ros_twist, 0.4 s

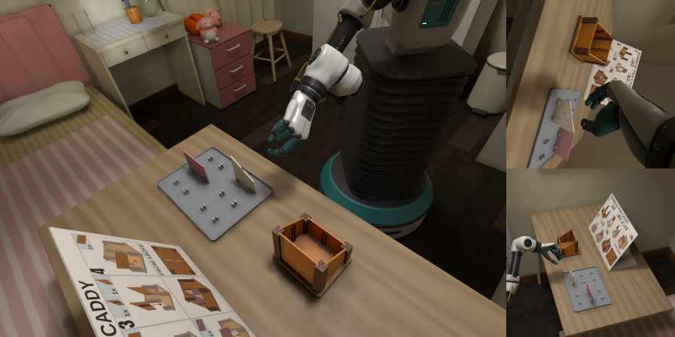R 494 -504 147, -1 -77 -63, 99 9 -12, 27, tips 15 26 125, 24 68 126, 6 68 126, -10 40 66, -22 39 59. Base. Camera 1020 -485 601, -70 -10 -71, -3 99 -11

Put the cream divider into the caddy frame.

twist: {linear: {x: -0.005, y: -0.081, z: -0.011}, angular: {x: -0.08, y: -0.13, z: -0.71}}
gripper: {position: 0.027}
thumb: {thumb_x: 0.000, thumb_y: 0.000, thumb_z: 0.000}
index: {index_x: 0.000, index_y: 0.000, index_z: 0.000}
middle: {middle_x: 0.000, middle_y: 0.000, middle_z: 0.000}
ring: {ring_x: 0.000, ring_y: 0.000, ring_z: 0.000}
little: {little_x: 0.000, little_y: 0.000, little_z: 0.000}
cmd_vel: {linear: {x: 0.000, y: 0.000}, angular: {z: 0.000}}
